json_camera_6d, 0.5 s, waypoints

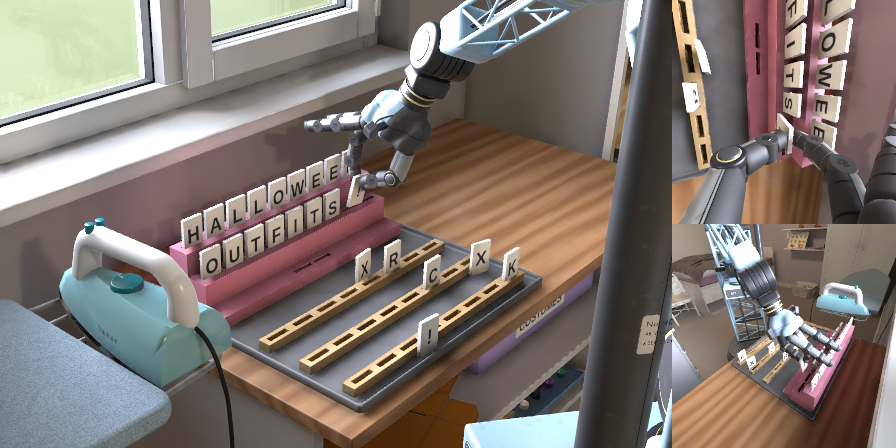R 51 -82 1714, -43 67 60, -65 -69 32, 1, tips 0 -7 175, 30 127 155, 0 17 180, -30 127 155. Camera 823, 2 -90 -44
{"arm": {"position": [0.051, -0.082, 1.714], "rotation": [-0.634, 0.255, -0.730, -0.646, -0.694, 0.318], "gripper": 0.001, "thumb": [0.000, -0.007, 0.175], "index": [0.030, 0.127, 0.155], "middle": [0.000, 0.017, 0.180], "ring": [-0.030, 0.127, 0.155]}}

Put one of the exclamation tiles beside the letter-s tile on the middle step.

{"arm": {"position": [0.042, -0.083, 1.739], "rotation": [-0.636, 0.258, -0.727, -0.643, -0.698, 0.315], "gripper": 0.000, "thumb": [0.000, 0.002, 0.171], "index": [0.030, 0.127, 0.154], "middle": [0.000, 0.006, 0.176], "ring": [-0.030, 0.127, 0.154]}}
